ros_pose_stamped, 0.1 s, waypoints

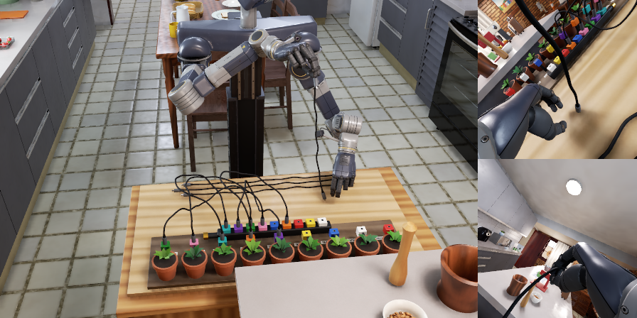R 552 135 538, 70 44 -57, 54 19 82, 0, tips 16 38 125, 23 49 124, 7 54 126, -10 42 57, -22 41 52. L 506 256 65, 4 -4 -100, -94 34 -5, 26, tips 15 -27 124, 24 -67 125, 6 -68 125, -10 -40 66, -21 -39 60. Base. Camera 1816 -194 1125, -82 7 -56, 9 100 -2
right_pose: {position: {x: 0.5523, y: 0.1346, z: 0.5377}, orientation: {x: 0.476, y: 0.746, z: 0.421, w: 0.199}}
right_gripper: {position: 0.0000}
right_thumb: {thumb_x: 0.0164, thumb_y: 0.0383, thumb_z: 0.1246}
right_index: {index_x: 0.0230, index_y: 0.0494, index_z: 0.1242}
right_middle: {middle_x: 0.0066, middle_y: 0.0541, middle_z: 0.1259}
right_ring: {ring_x: -0.0101, ring_y: 0.0420, ring_z: 0.0573}
right_little: {little_x: -0.0216, little_y: 0.0411, little_z: 0.0518}
left_pose: {position: {x: 0.5059, y: 0.2564, z: 0.0652}, orientation: {x: -0.575, y: 0.818, z: -0.027, w: 0.003}}
left_gripper: {position: 0.0258}
left_thumb: {thumb_x: 0.0149, thumb_y: -0.0266, thumb_z: 0.1244}
left_index: {index_x: 0.0237, index_y: -0.0670, index_z: 0.1253}
left_middle: {middle_x: 0.0060, middle_y: -0.0676, middle_z: 0.1248}
left_ring: {ring_x: -0.0099, ring_y: -0.0399, ring_z: 0.0660}
left_little: {little_x: -0.0210, little_y: -0.0387, little_z: 0.0599}
base: {forward: 0.0000, left: 0.0000, turn_left: 0.000}

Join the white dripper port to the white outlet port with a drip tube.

right_pose: {position: {x: 0.5515, y: 0.1342, z: 0.5375}, orientation: {x: 0.475, y: 0.748, z: 0.417, w: 0.200}}
right_gripper: {position: 0.0005}
right_thumb: {thumb_x: 0.0154, thumb_y: 0.0443, thumb_z: 0.1225}
right_index: {index_x: 0.0228, index_y: 0.0484, index_z: 0.1243}
right_middle: {middle_x: 0.0065, middle_y: 0.0489, middle_z: 0.1239}
right_ring: {ring_x: -0.0102, ring_y: 0.0422, ring_z: 0.0570}
right_little: {little_x: -0.0211, little_y: 0.0407, little_z: 0.0521}
left_pose: {position: {x: 0.5030, y: 0.2505, z: 0.0655}, orientation: {x: -0.571, y: 0.819, z: -0.058, w: 0.007}}
left_gripper: {position: 0.0260}
left_thumb: {thumb_x: 0.0150, thumb_y: -0.0263, thumb_z: 0.1245}
left_index: {index_x: 0.0240, index_y: -0.0660, index_z: 0.1252}
left_middle: {middle_x: 0.0060, middle_y: -0.0677, middle_z: 0.1248}
left_ring: {ring_x: -0.0099, ring_y: -0.0398, ring_z: 0.0660}
left_little: {little_x: -0.0207, little_y: -0.0386, little_z: 0.0598}
